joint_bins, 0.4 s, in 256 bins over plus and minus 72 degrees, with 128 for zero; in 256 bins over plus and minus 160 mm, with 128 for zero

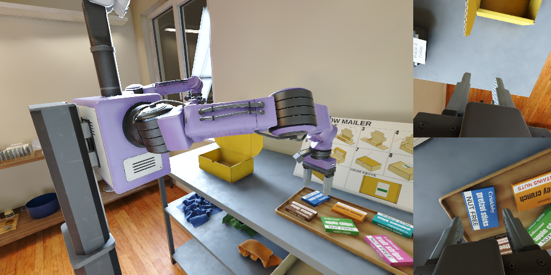R joints 103 56 54 74 -52 -80 51, 560 -434 61, 0 1 -100, -27 -96 -1, 66. L joints 107 41 79 73 -39 -112 -25, 600 254 246, 0 -6 -100, -100 4 0, 38. Torso joints 752. Base. Camera -155 -670 469, 63 73 -27, 74 -67 -8

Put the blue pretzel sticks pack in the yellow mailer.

122 125 126 124 127 136 125 171 128 128 128 128 128 128 128 102 128 128 128 128
